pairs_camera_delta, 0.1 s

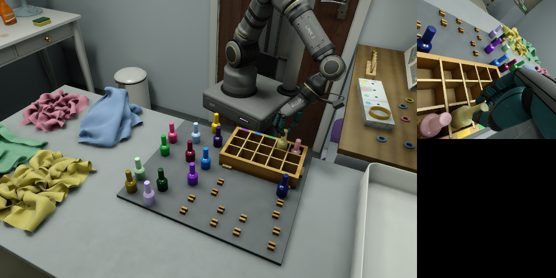R 233 -23 886, -2 76 65, -97 15 -21, 8, tips 12 29 104, 20 50 105, 5 50 105. Base. Camera 1439, 1 -77 -64

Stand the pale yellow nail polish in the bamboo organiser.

position x=+0 y=+17 z=+14 rotation rx=-0.1 ry=+0.0 rz=-0.1 grip=-8 thumb thumb_x=+0 thumb_y=+9 thumb_z=-3 index index_x=+0 index_y=-5 index_z=-2 middle middle_x=+0 middle_y=-5 middle_z=-2 | base forward=+0 left=+0 turn_left=+0.0
